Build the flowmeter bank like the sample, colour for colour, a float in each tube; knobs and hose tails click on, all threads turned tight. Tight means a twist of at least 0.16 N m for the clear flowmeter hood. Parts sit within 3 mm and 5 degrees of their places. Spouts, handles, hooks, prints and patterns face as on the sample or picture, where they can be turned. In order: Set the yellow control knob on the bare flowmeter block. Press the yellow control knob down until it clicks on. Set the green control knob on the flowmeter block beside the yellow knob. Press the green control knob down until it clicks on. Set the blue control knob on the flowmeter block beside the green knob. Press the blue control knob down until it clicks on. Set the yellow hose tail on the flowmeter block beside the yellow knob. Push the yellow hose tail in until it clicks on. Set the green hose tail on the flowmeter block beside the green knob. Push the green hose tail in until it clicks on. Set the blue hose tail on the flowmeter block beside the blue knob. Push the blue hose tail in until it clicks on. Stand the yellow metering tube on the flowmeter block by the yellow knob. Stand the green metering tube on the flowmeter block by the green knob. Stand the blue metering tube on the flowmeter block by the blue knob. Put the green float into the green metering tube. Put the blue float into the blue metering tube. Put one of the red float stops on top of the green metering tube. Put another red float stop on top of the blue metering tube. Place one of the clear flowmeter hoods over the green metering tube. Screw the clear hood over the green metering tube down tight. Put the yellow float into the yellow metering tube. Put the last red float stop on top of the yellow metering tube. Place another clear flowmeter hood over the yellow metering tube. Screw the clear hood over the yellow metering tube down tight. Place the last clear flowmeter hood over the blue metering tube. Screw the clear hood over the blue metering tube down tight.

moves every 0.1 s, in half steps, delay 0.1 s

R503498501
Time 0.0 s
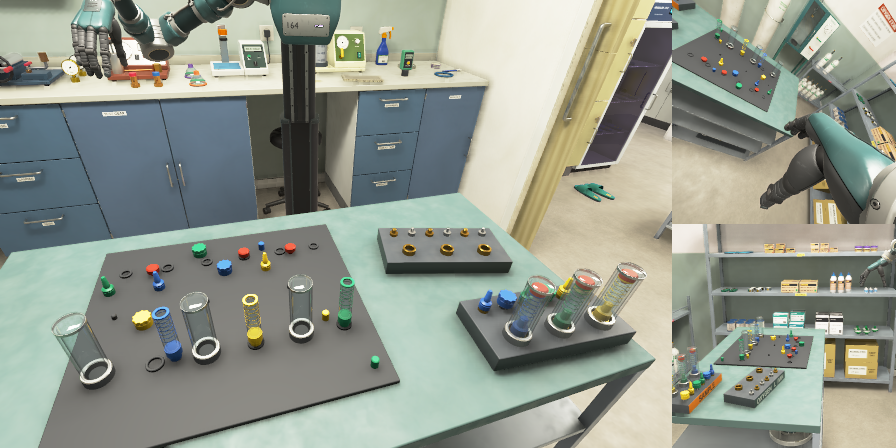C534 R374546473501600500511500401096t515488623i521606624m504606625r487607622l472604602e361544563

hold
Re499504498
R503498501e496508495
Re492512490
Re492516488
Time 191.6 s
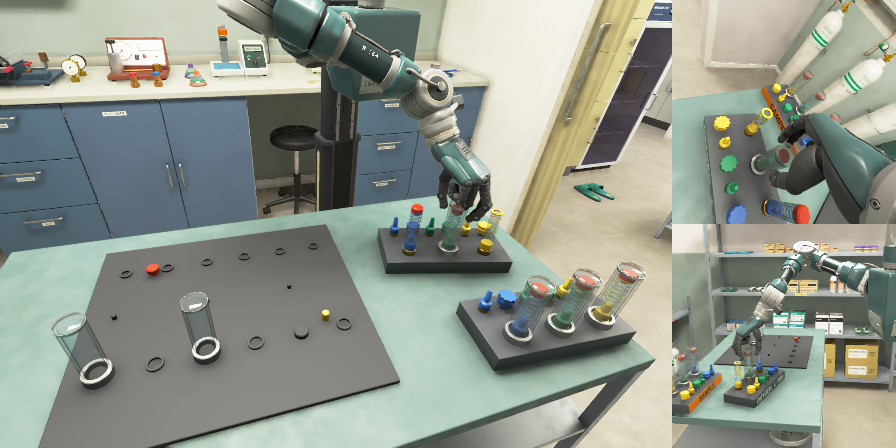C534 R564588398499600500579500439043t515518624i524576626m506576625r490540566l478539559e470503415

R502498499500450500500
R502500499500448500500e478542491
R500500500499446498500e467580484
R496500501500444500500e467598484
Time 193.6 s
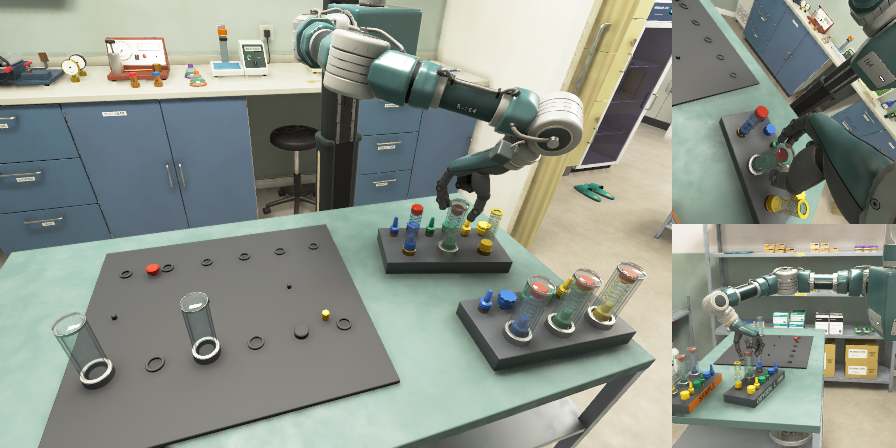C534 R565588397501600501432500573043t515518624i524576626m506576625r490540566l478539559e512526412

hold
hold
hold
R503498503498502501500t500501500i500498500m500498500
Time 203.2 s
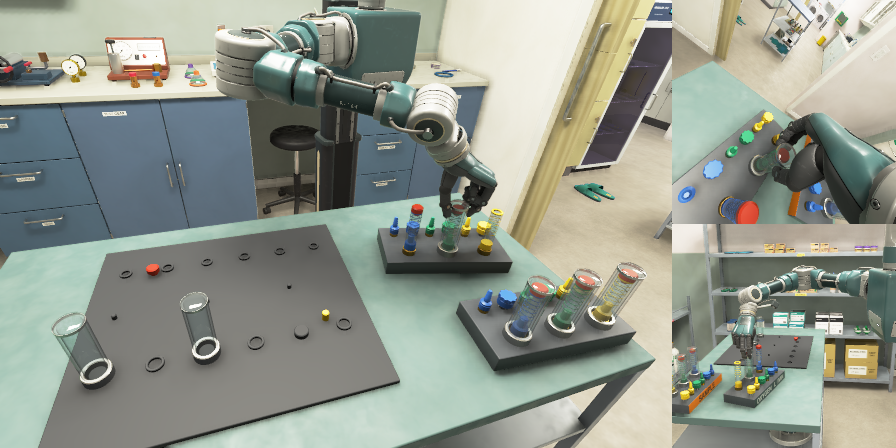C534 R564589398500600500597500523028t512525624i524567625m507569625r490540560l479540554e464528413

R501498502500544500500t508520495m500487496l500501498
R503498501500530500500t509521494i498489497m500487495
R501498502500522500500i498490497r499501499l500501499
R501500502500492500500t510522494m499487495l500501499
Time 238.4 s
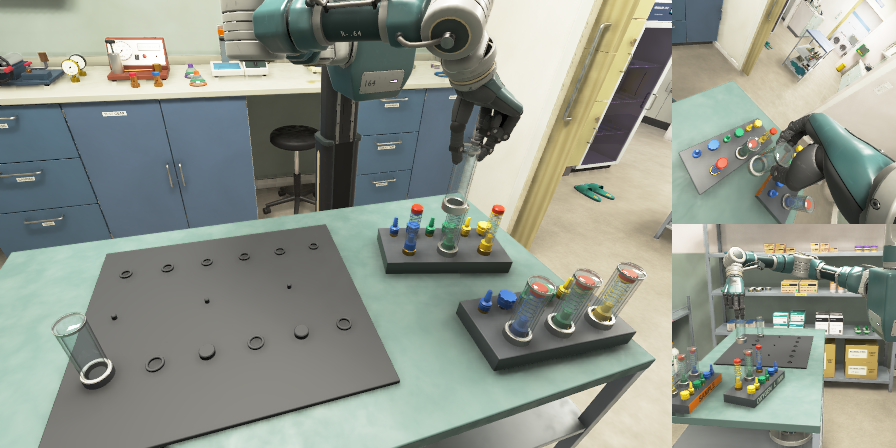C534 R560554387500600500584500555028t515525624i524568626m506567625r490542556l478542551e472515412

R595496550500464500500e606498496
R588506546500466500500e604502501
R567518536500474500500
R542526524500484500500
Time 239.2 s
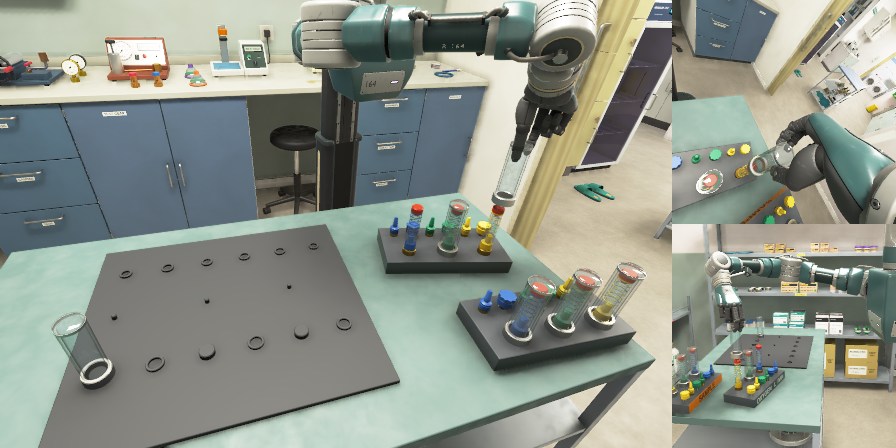C534 R585558399500600500561499580028t515525624i524568626m506567625r490542556l478542551e500517411

hold
hold
hold
R499498503
hold
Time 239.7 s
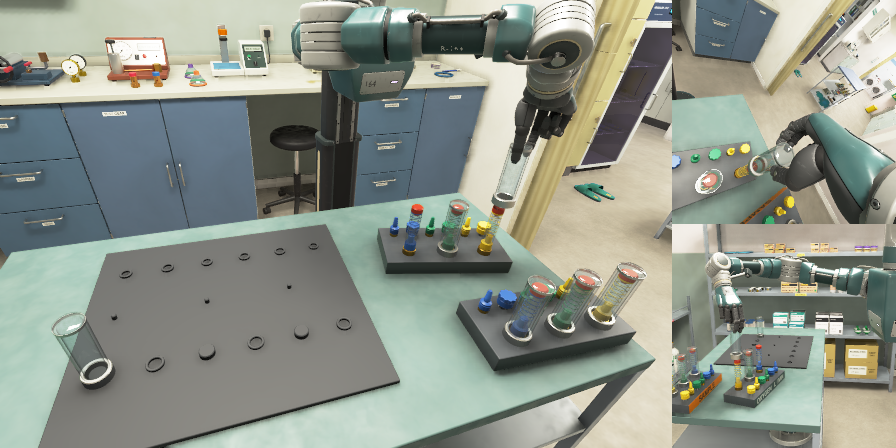C534 R586558399501600500561499580028t515525624i524568626m506567625r490542556l478542551e500517411

hold
R499498503
hold
hold
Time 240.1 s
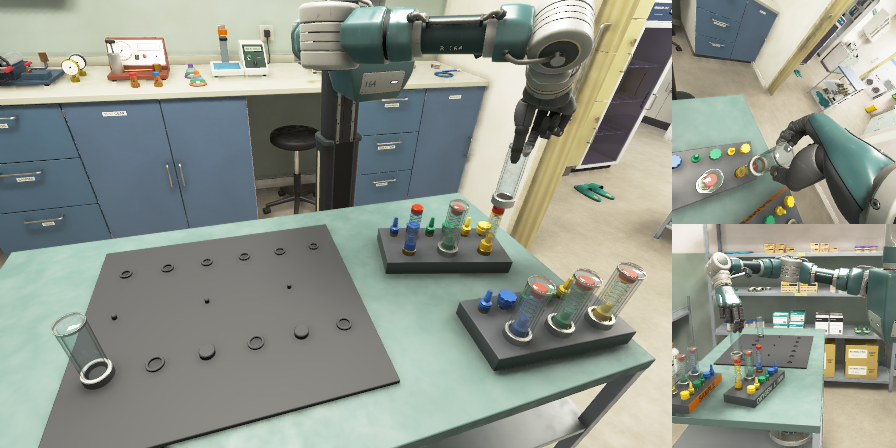C534 R585558399501600500561499580028t515525624i524568626m506567625r490542556l478542551e499517411

hold
R501500504
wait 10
R499502504
R496508506
R496516506
R499526504
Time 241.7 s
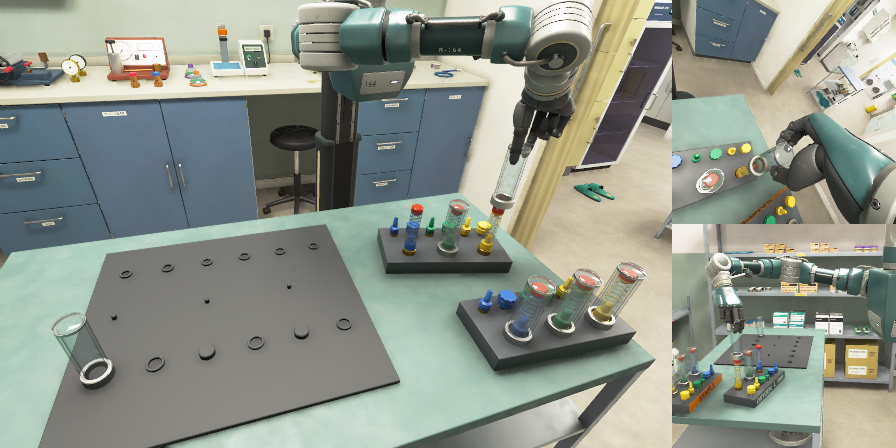C534 R585559399501600500561499579028t515525624i524568626m506567625r490542556l478542551e499518410

R501542504
R501556502e503522497
R501566502
R501570502
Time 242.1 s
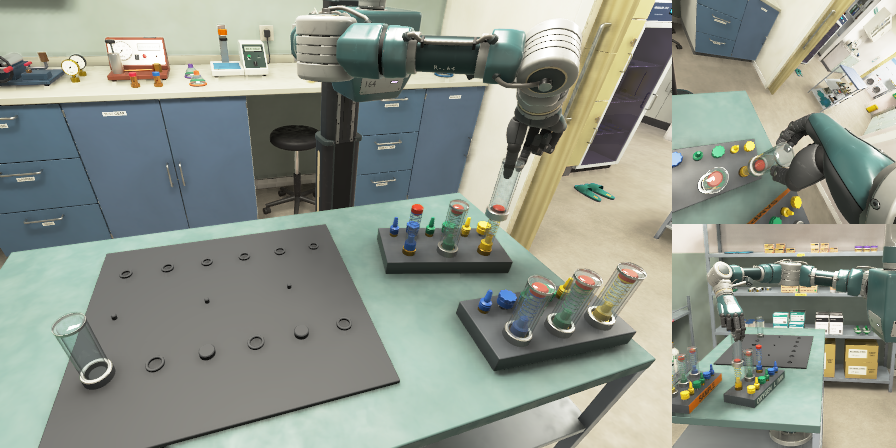C534 R584567399501600500561499580028t515525624i524568626m506567625r490542556l478542551e498522410

R501568502
R501560502
R501544504
R501530504
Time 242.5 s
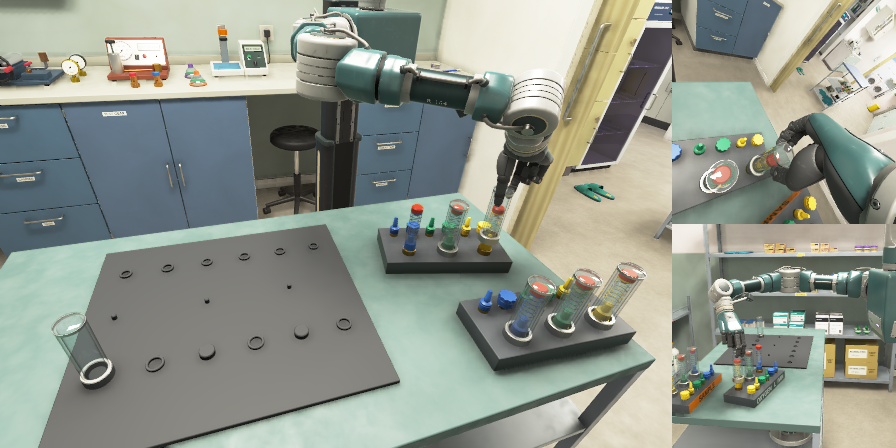C534 R584581399501600500561499580028t515525624i524568626m506567625r490542556l478542551e498529409

R501518504
R501512502
R503506501e508496499
R503502501e511494501
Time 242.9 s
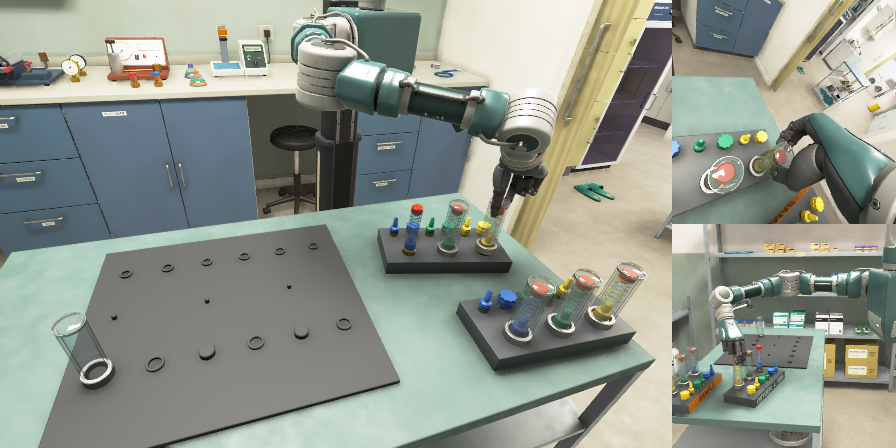C534 R585587399501600500561499580028t515525624i524568626m506567625r490542556l478542551e498532409

Rt504522494r500501500e506498500
hold
hold
hold
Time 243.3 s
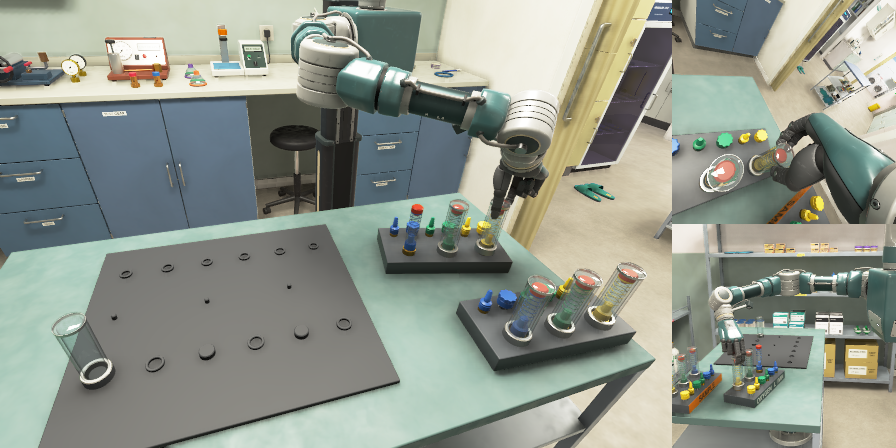C534 R585587398501600500561499580028t515524624i524568625m506567625r490543556l478542551e499531409

R501500504501526502500
R501500504501554502500
R499500504500580500500
R499500504497594499500e432458500
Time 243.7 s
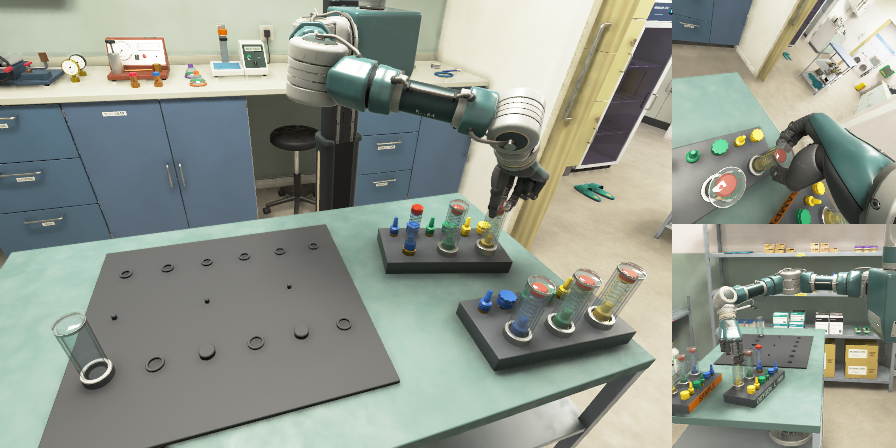C534 R585587398500600500578500562028t515524625i524568625m506567625r490543556l478542551e494530409

R500500506499590498500
R500500506501576497500e471432508
R502500506502568499500
R502500506500566500500
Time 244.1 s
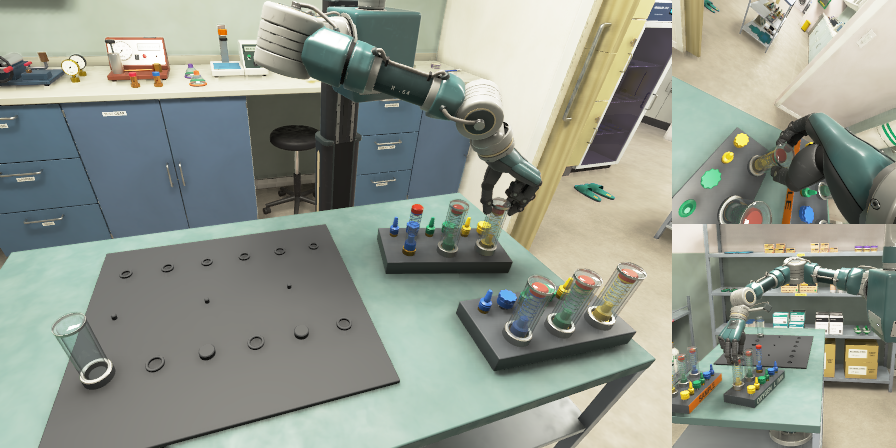C534 R585587398501600500600499508028t515524624i524568625m506567625r490543556l478542551e483519410

R503500508500562500500
R501500508500558500500e529438518
R501500508500556500500e520474508
R501502508500566500500e506520494
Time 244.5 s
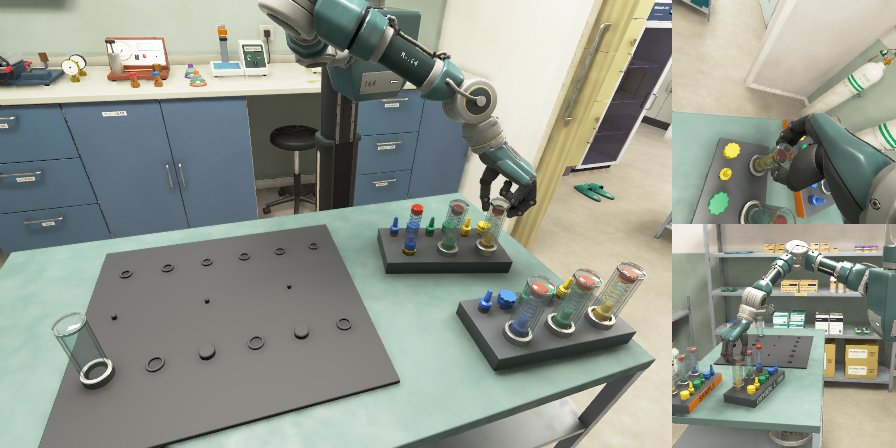C534 R584587398500600500594500465028t514525624i524568625m506568625r490543556l478542551e487503413

R502500506500578500500e509552484
R502500506500590500500
R502500506500600500500
R503500508500606500500e585502507
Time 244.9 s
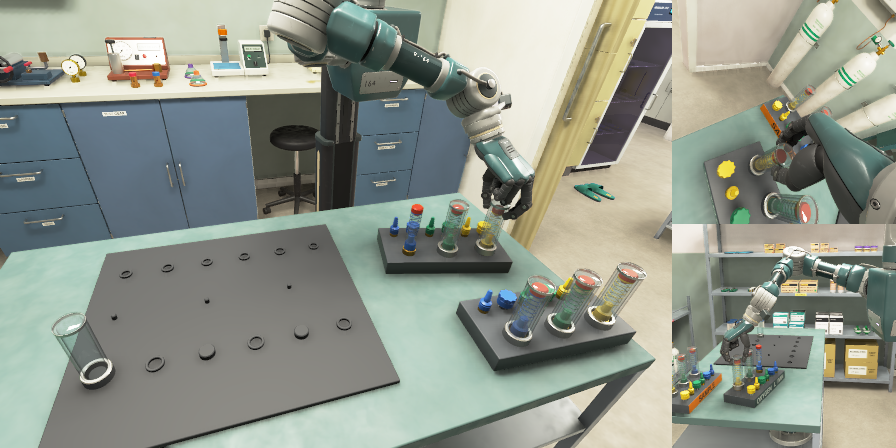C534 R584587398500600500560500420028t514525624i524568626m506568625r490543556l478542551e490509412

R504500507501610502500e597502513
R504500507501612502500t505522494i498487496e601508518
R503502508501612502500e598516522
R502502506501612502500
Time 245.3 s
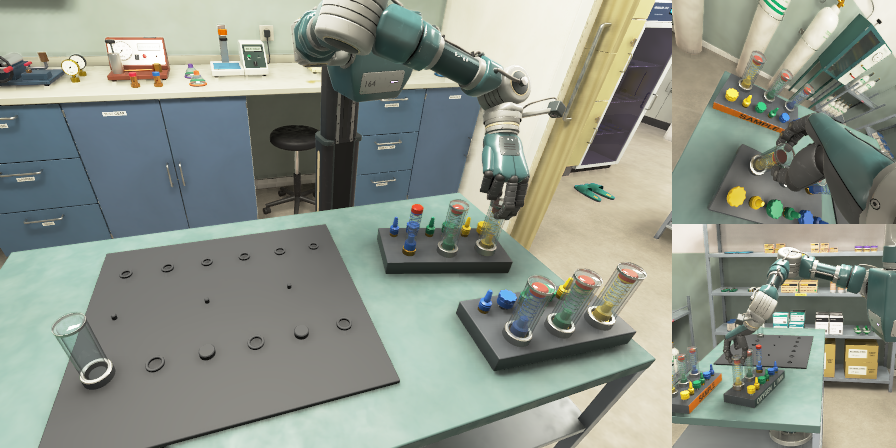C534 R584587398500600500486500401028t515525624i524568625m506568625r490543556l478542551e508509414

R504502505501610502500e589528527
R504502505501610502500
R504502505500612500500e570538527
R504502505500608500500
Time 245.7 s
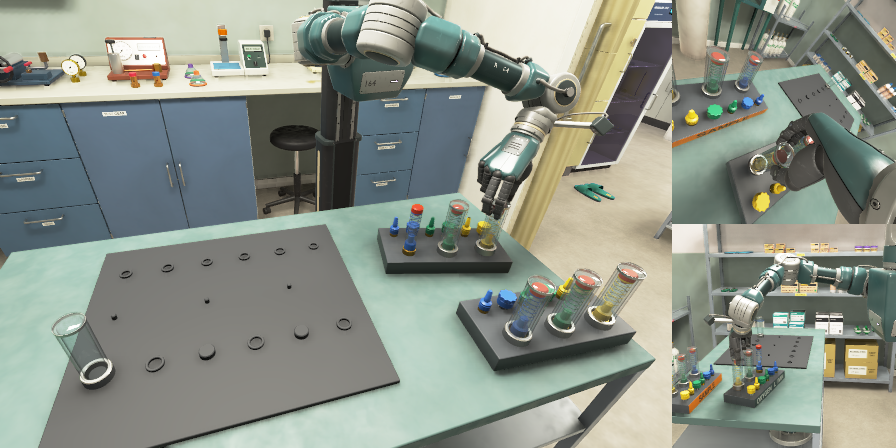C534 R585587398500600500420500440028t516525624i524568625m506568625r490543556l478542551e525514419

R504502505500598500500e546558518
R502502506502578499500
R502502506502546499500
hold
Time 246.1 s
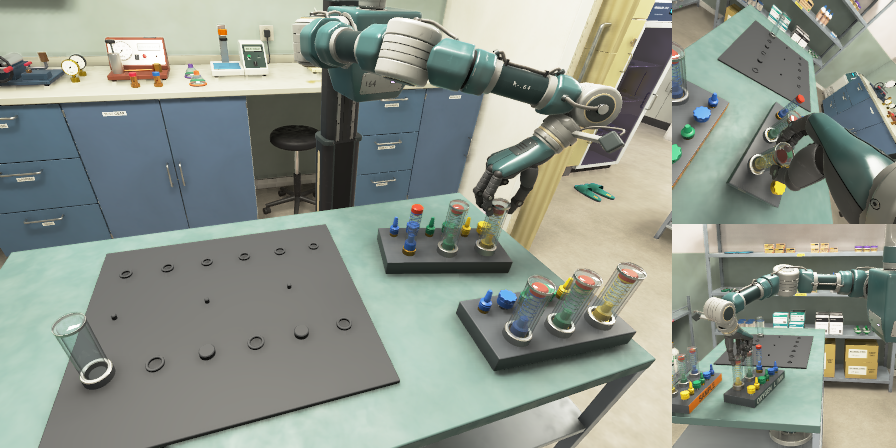C534 R585587398500600500400500498028t516525625i524569625m506568625r490543556l478542551e533524422

hold
R501498504500500500500
hold
hold
Rt501521494m499490497
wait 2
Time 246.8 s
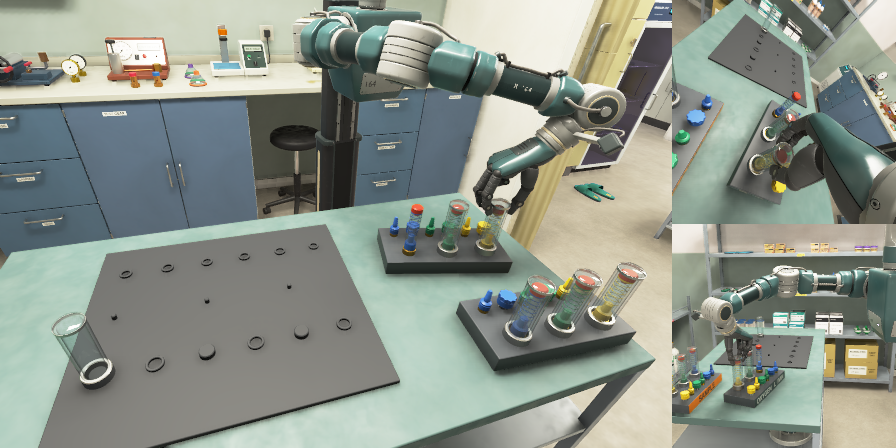C534 R585587399500600500400500502028t517525625i524569625m506567625r490543556l478542551e534525422

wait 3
R501500504500498500500t500513497i499492498m500494498
R501502504500496500500t500502500i500499500m500499500
R502502506500494500500t500499500i500501500m500501500
R501502504500492500500t500499500i500501500m500501500
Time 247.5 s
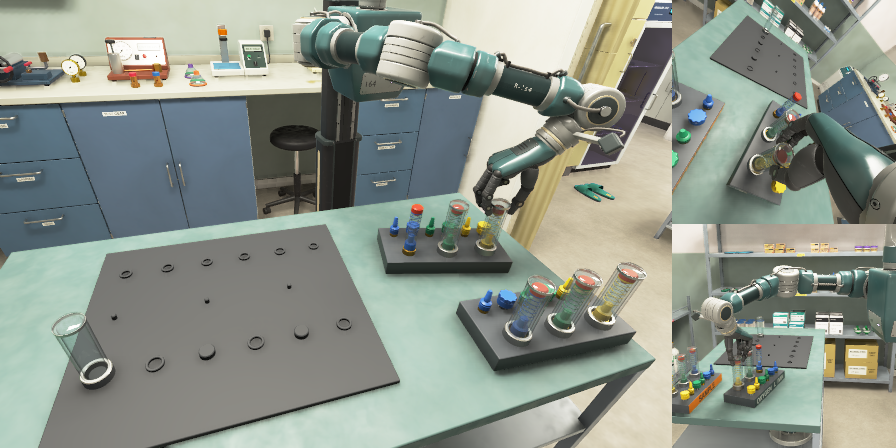C534 R585587399500600500400500500030t517524625i525570626m505568625r490543556l478542551e534525422

R501502504500472500500t500498500i500501500m500502500
R501500504500448500500t500497500i500502500m500503500e479496488
R501498502499420498500t499494500i499505500m500507500r500499502l501499502
R501500502499400498500t499496500i499505500m501507500r500498504l500499503
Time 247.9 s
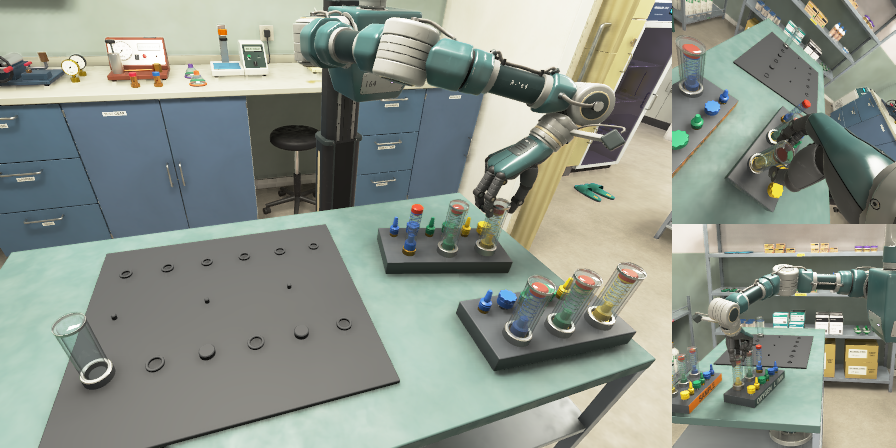C534 R585587399500600500404500473036t517521625i525573626m505571626r490543556l478542551e532524421

R499498503498392501500t498498500i499503500m501504500r500498507l501497504e442458478
R499498503498392501500i500500499m501500500l501499505
R499496503500390500500i500499500r500500503
R501498504500390500500i500499500r500500502l500500503e418474477
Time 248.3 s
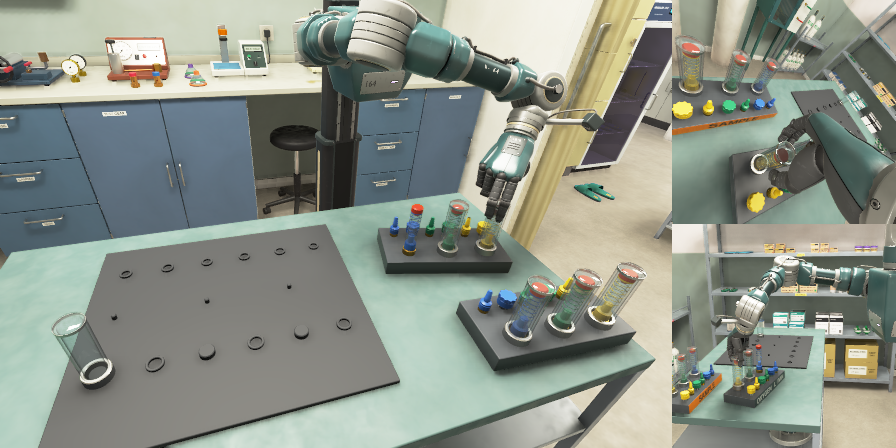C534 R585587399500600500450500414043t515518625i524576625m506576626r490541563l479539556e520517416

R499498503500390500500r500500502
R501498504500392500500l500500502e408486483
R499500503499392498500
R501500502499392498500r500499501e410504490
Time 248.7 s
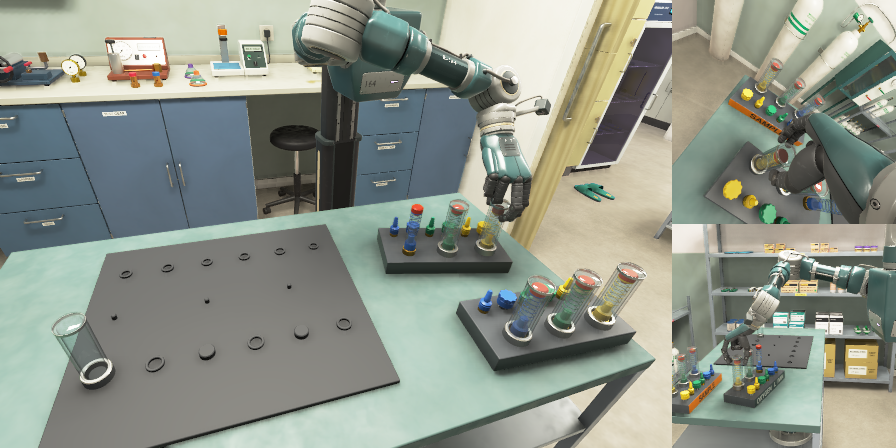C534 R585587399499600500526500403043t515518625i524576625m507576626r490541565l478539559e502512412

R499500503500398500500
R501498502500408500500
R501498502499418498500e458506500
R502500499499428498500
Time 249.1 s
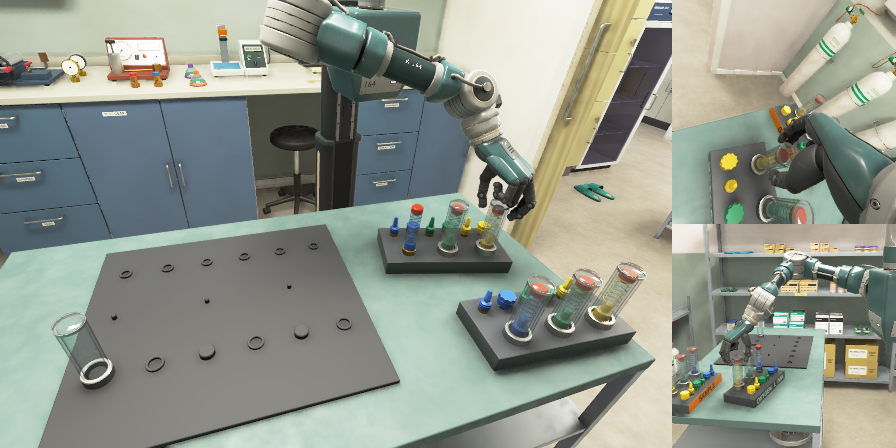C534 R585587399499600500583500444043t515518625i524576625m507576626r490540566l478539560e486513411

R502498499499434498500
R502500499500434500500
R500500500500432500500e490566491
R501500502500428500500
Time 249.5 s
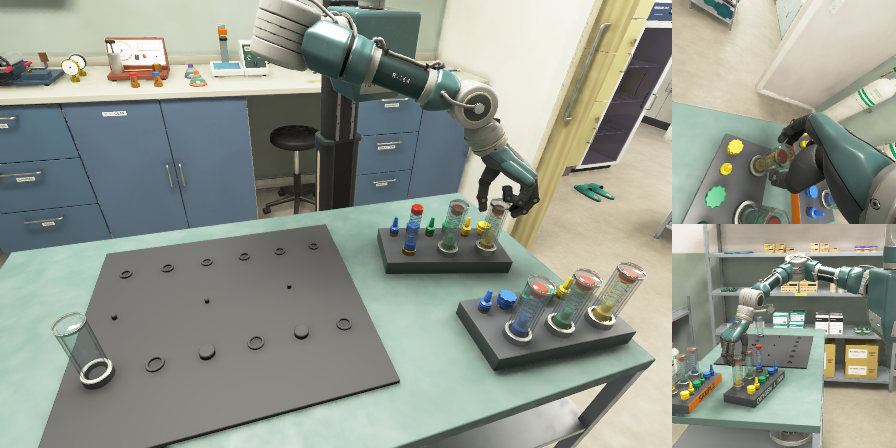C534 R585587399500600499599500489043t515518625i524576625m507576626r490540566l478539560e482516410

R499500503500424500500
R499500504500414500500
R501500504500404500500e565542499
R501500504498396501500
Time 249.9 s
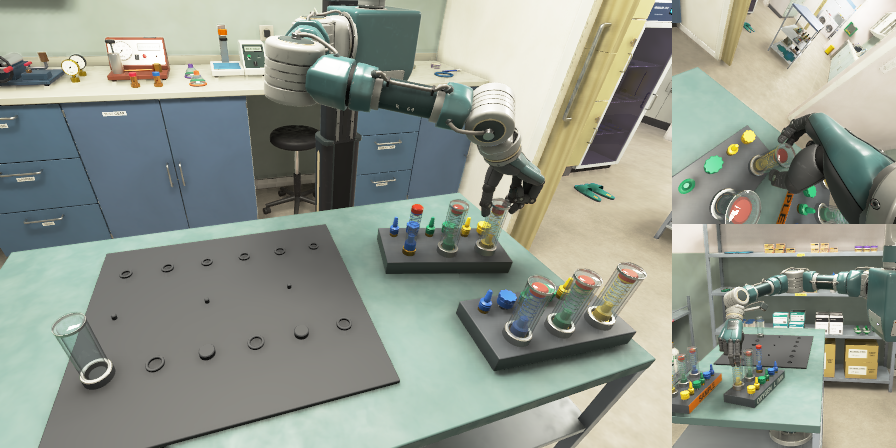C534 R584587399500600500589500545043t515518625i524575625m507576626r490540566l478539560e485530409

R501498504498392501500
R501500504500390500500e623508520
R501502504500388500500
R501498502498388501500
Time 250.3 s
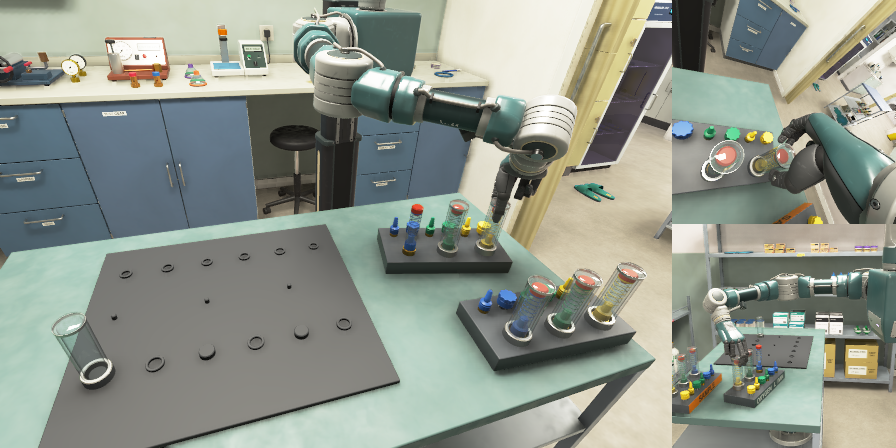C534 R585588399501600501533499594043t515518625i524575625m507576626r490540566l478539560e505534411

R499500504496390501500
R499498503496402501500e603486549
R497498503497418503500e584470543
R498498501497444503500
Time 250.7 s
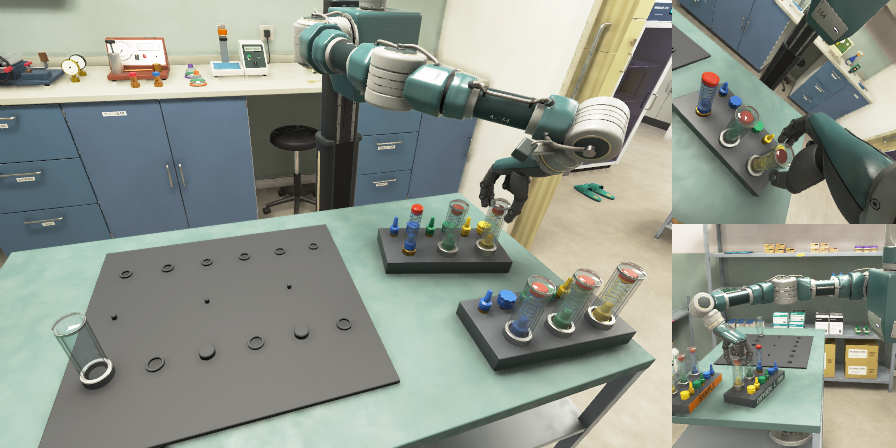C534 R585587399501600502461499592043t515518625i524575625m507576626r490540566l478539560e528533419

R499498503496474501500
R499500503498492501500
Re508492506
hold
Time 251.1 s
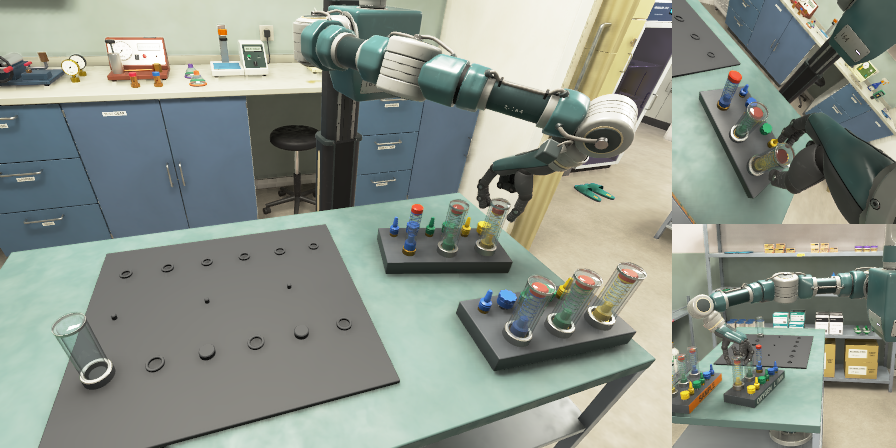C534 R585587399500600501445499583043t515518625i524575625m507576626r490540566l478539560e534530422

hold
Rt500502500i500499500m500499500
R497500503500504500500t500506500i500495500m500495500
Ri500495500m500495500
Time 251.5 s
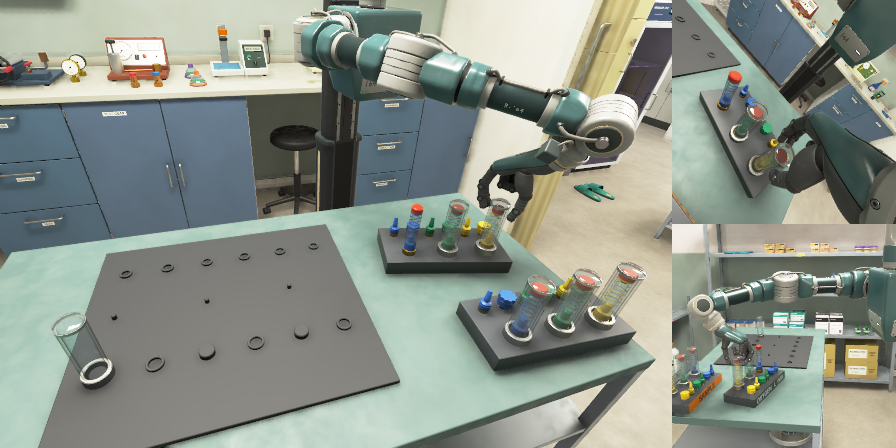C534 R585587399500600501445500583041t515519625i524575625m507575625r490540566l478539560e535529423

R499500504500504500500t500506500i500495500m500494500
R499498504500506500500t500500499i500495500m500494500
Ri500495500m500494500
R498498505498508501500t500502500i500499500m500499500
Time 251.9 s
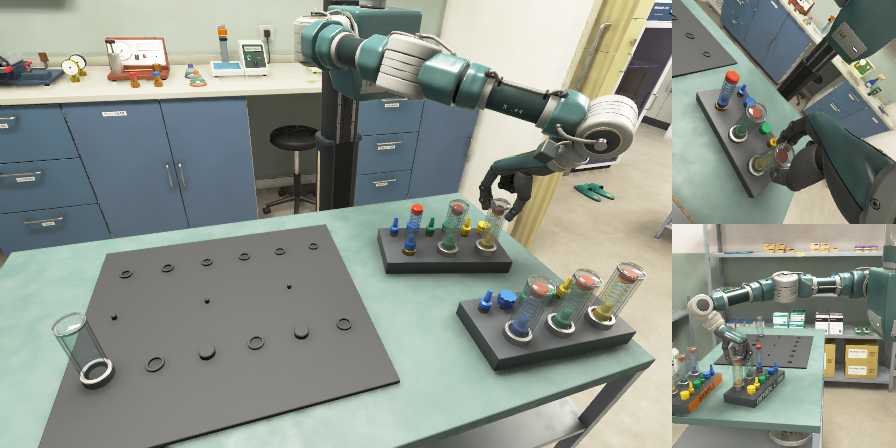C534 R585587398500600501448499586032t515522625i524569626m507568626r490540566l478539560e534530422

R499500504498528501500t501512498i499497499m500497498r500500499l501500499
R501500502500554500500t502520496i499493498m499494497r500500497l501500497
R499500503500580500500t503525493i498490497m499490496
R498498505500598500500r500500497l501500497e402500453
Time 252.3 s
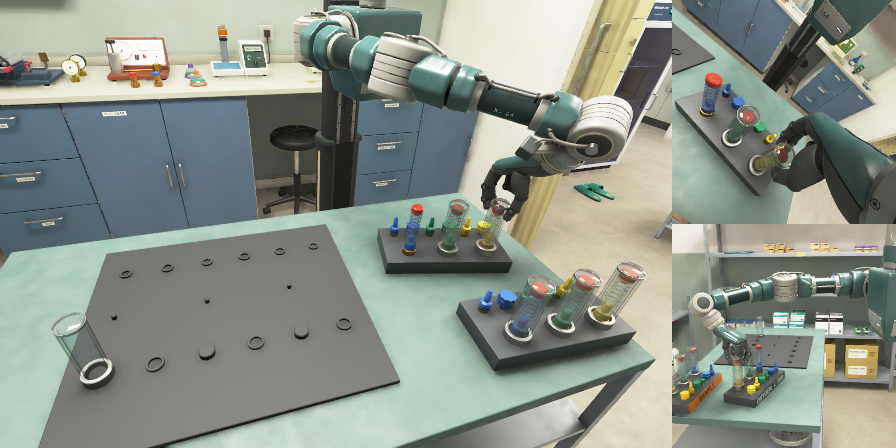C534 R585587398500600500473500596029t514524624i524568626m506567625r490540564l479539558e530530420

R498498505499608498500t503521495r500500497
R499498504499610498500t504523493i499489497r500500497l500500498
R499498504501610497500r500500497l500500498
R499498504502612499500t505523493r500501497l500500498
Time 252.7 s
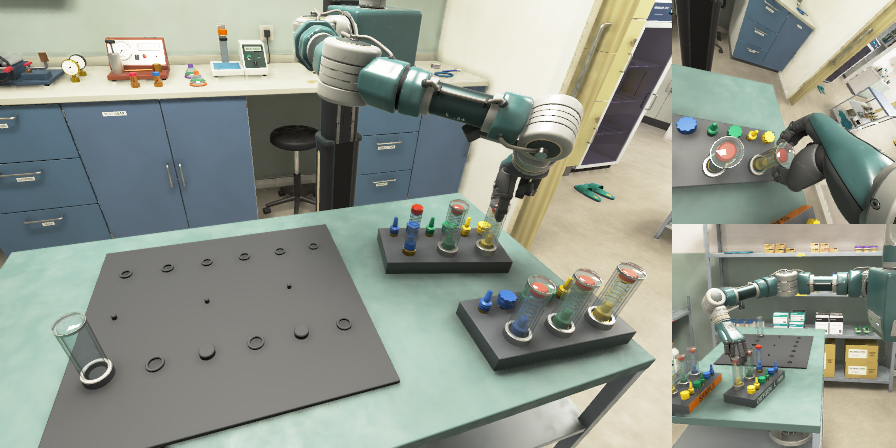C534 R585588398500600499547501588028t513524624i524568625m506567625r490540561l479539555e507530411

R499496504500612500500m500490496r500501497l500501498e403448495
R500496506499608498500
R500496506499592498500e453422510
R501496508499578498500t506522494m500489496r500501499l500501499
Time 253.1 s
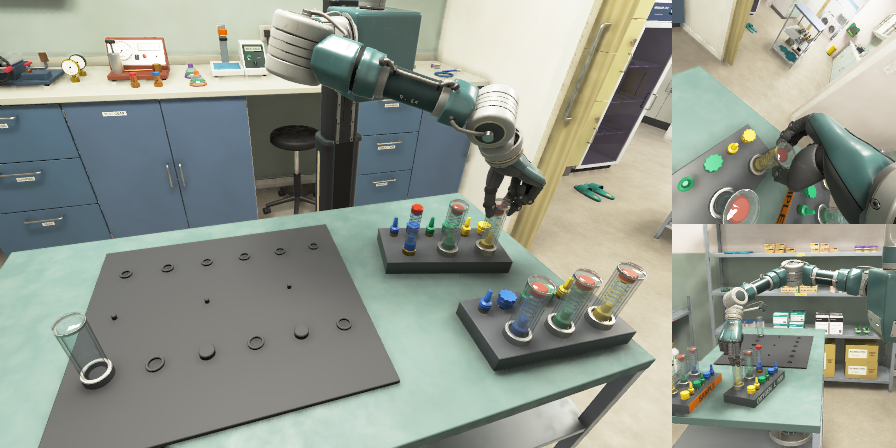C534 R585588398500600500595500530028t513525624i524568625m506567625r490540558l478540552e487521409

R503498508500570500500
R503496508500558500500
R503496509498546501500t507522494r500501499l500501499e539414529
R503498509498538501500e557414536
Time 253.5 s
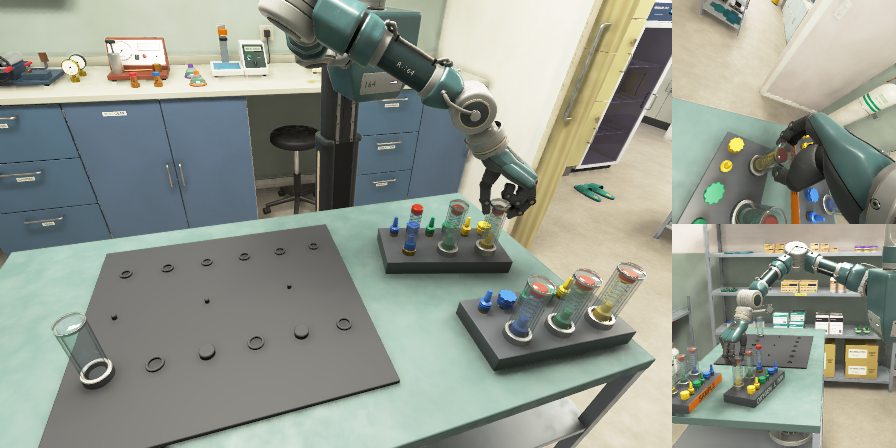C534 R584588398500600501599500484028t513525624i524568625m506567625r490541557l478541552e487505413

R503498509498536501500
R501498510498536501500r499501499e564432544
R501498510501538502500e538466525
R501498510501550502500e502510495
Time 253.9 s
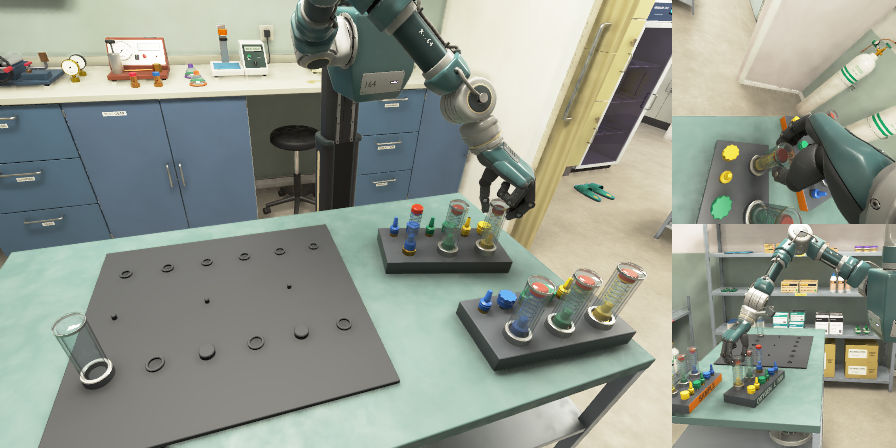C534 R584588398500600500591500459028t513525624i524568625m506568625r490542556l478542551e499487422

R503498508498562501500e487540475
R503498508497572499500t509522494i498488497e489558468
R503498508498586501500e511566469
R504498507501600502500e547552484
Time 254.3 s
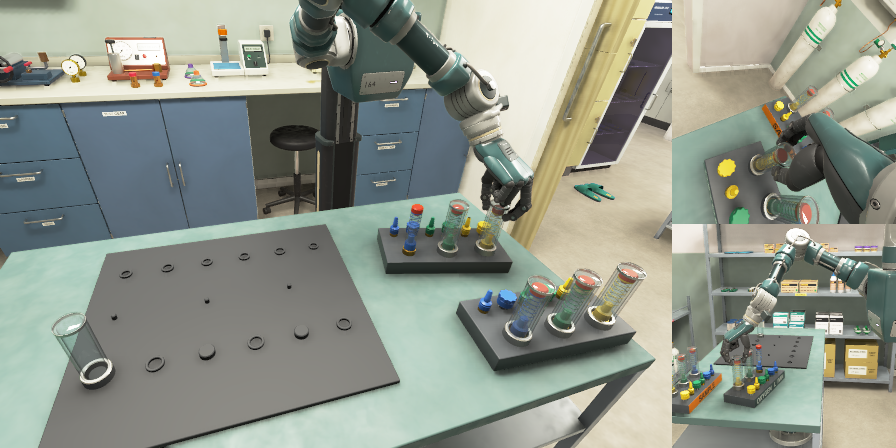C534 R584588398501600500563500422028t514525624i524569626m506568625r490543556l478542551e498493418

R504498507501608502500e577528503
R507498508499610503500e584538505
R506498506499610503500t504521494e575566498
R504498505501610502500
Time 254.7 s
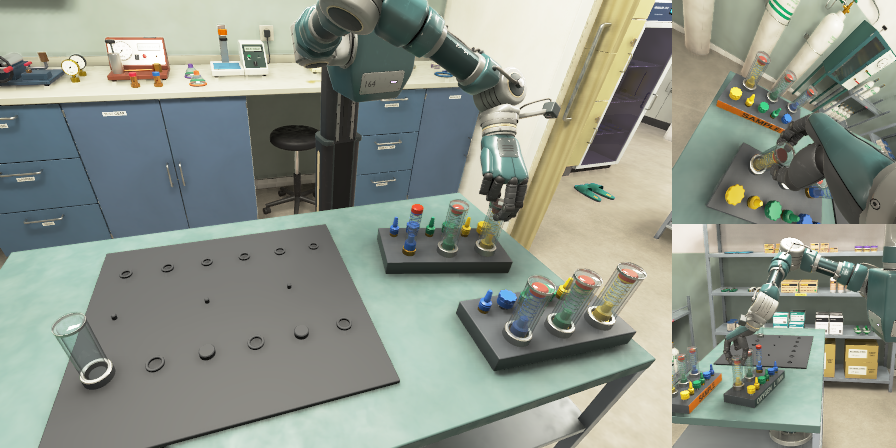C534 R584588398500600500491500400028t516526624i524569626m506568625r490543556l478542551e510501417

R504498505501610502500
R504498505501610502500e580536525
R504498505501610502500
R503498503501610502500
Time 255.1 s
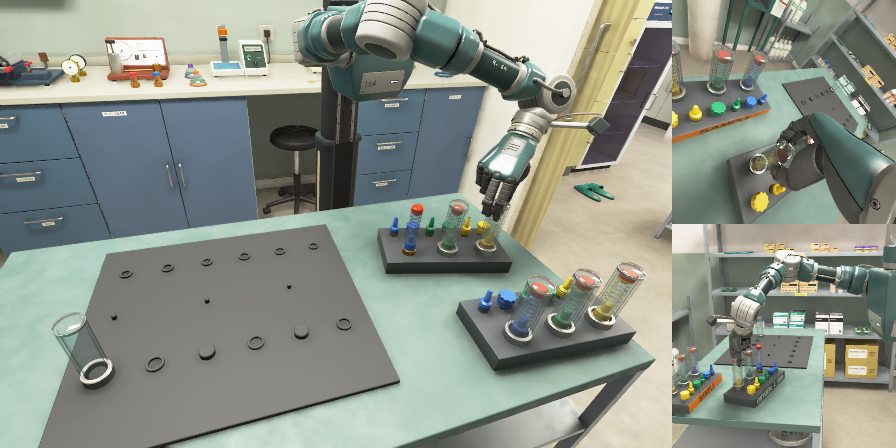C534 R584588399500600500423500436028t516525624i524569626m506567625r490543556l478542551e524512419

R503498503501600502500e546562516
R501498504500586500500
R501498504500556500500
hold
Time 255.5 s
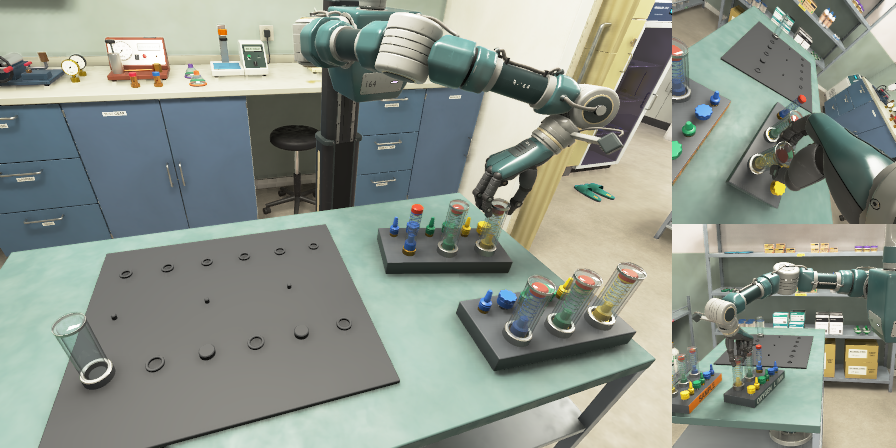C534 R585588399500600500400500497028t516525625i524569626m506567625r490543556l478542551e533522422

Rt501515496i499489497m499492497r500501500
Rt501517495
Rt501515497i499490498m500493498
R501498504500498500500t501506499i499496499m500497499r500499500
R499498504500496500500t501500500i500501500m501500500
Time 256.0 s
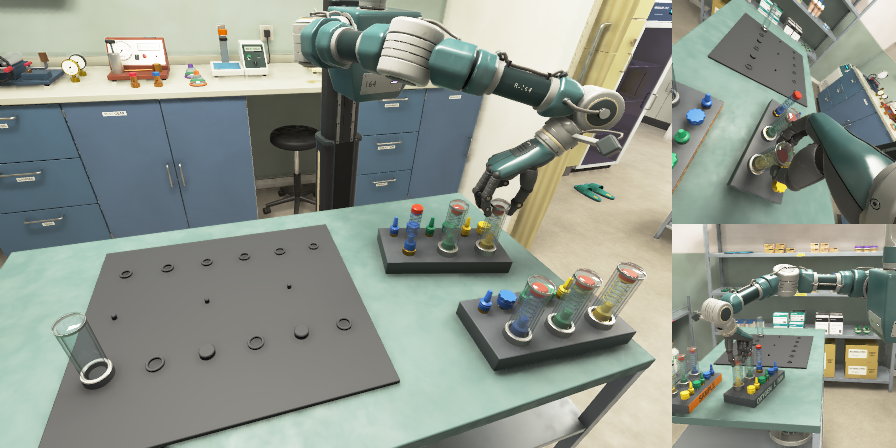C534 R585588399500600500400500502029t516525625i524569626m506567625r490543556l478542551e534524423

R499500503500496500500t500499500i500501500m500501500
R501500502500492500500t500499500i500502500m500502500
R501500502500474500500t500498500i500502500m500503500e489512493
R501498502498450501500t500495500i499505500m500505500r500500501l500500501
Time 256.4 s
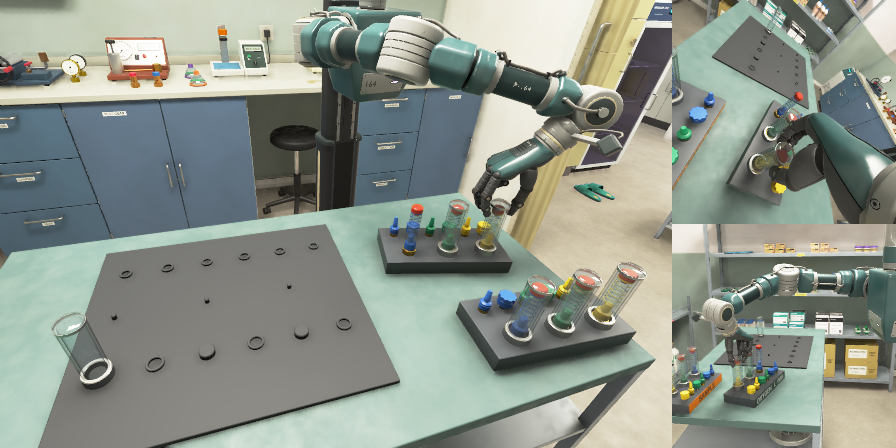C534 R585588399500600501400500496033t517523625i524572626m506569625r490542556l478542551e534523422

R499498503498422501500t499495500m500507500r500499504l500498503
R499498503498402501500i500502500m500504500r500499503l501498505
R499498504500392500500r500499506l501499503
R499498504500392500500t499500500l501498503e437464477
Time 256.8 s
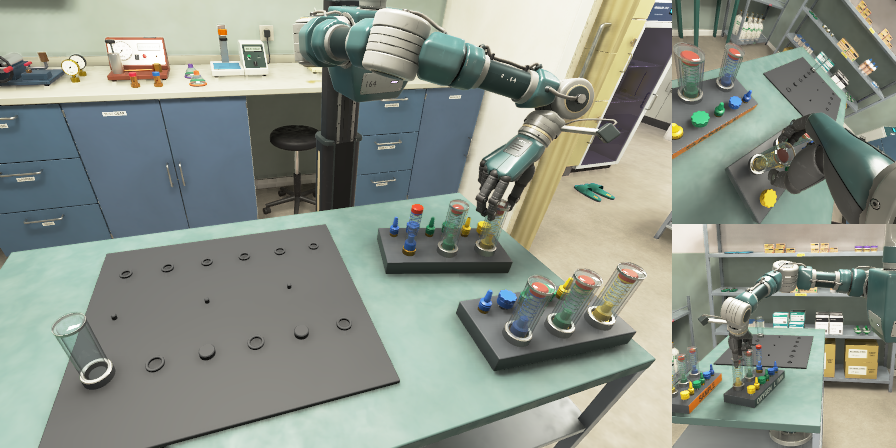C534 R585588399500600500419500441043t516518625i523576626m506576626r490541559l478540555e527521419

R501498502500392500500r500500504l501498503
R501498504500390500500r500500502e421470478
R501498504500390500500r500500502l500500502
R499498504499390498500r500500502e405488482
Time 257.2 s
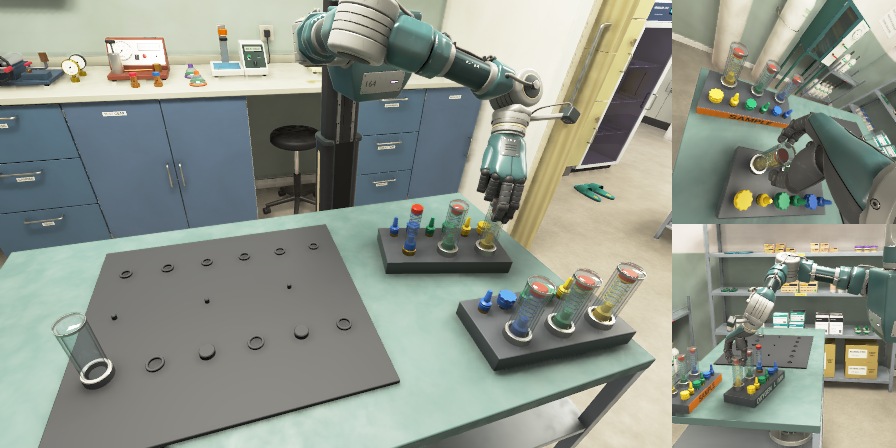C534 R585588399499600500485500401043t515518625i524576626m506576626r490541564l479538558e512514414

R499500503499390498500
R501498502500392500500l500501501e408502489
R501498502500400500500
R501500502500408500500e438506498
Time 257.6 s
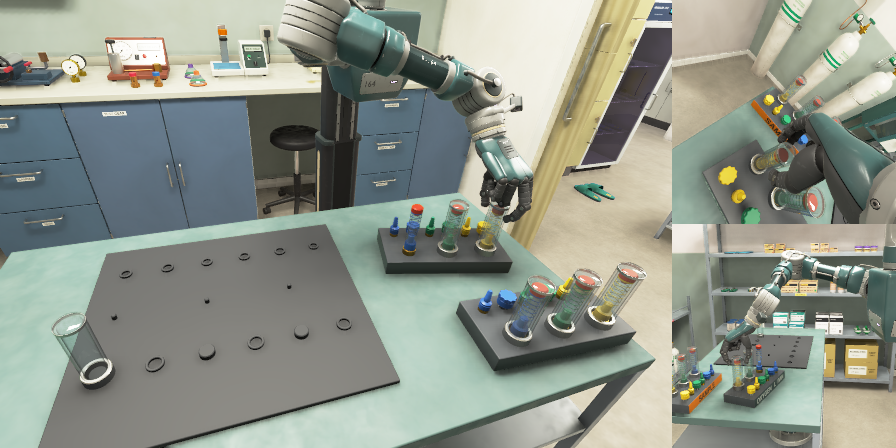C534 R584588399499600500559500419043t515518625i524576626m506576626r490541566l478539559e493512411

R501500502499416498500
R502498499501426497500
R502498499502434499500
R502500499500436500500
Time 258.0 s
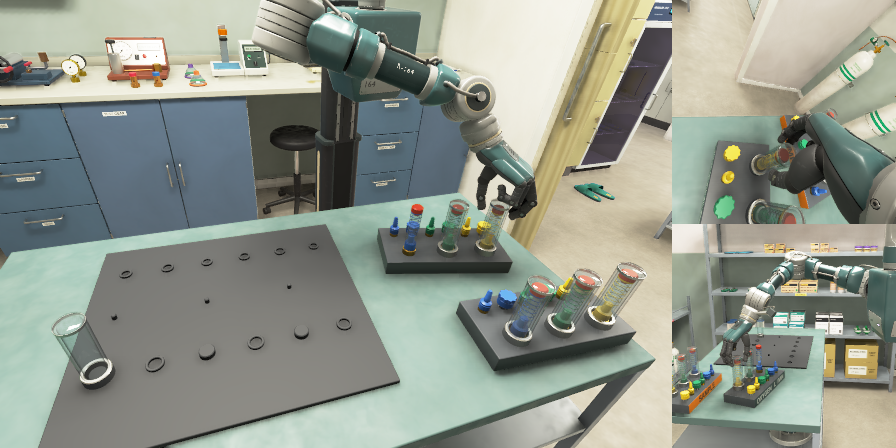C534 R584588399500600500594500465043t515518625i524576626m506576626r490541566l478539560e483514411

R500500500499432498500
R498500501499430498500
R499500503500428500500
R501500504498418501500
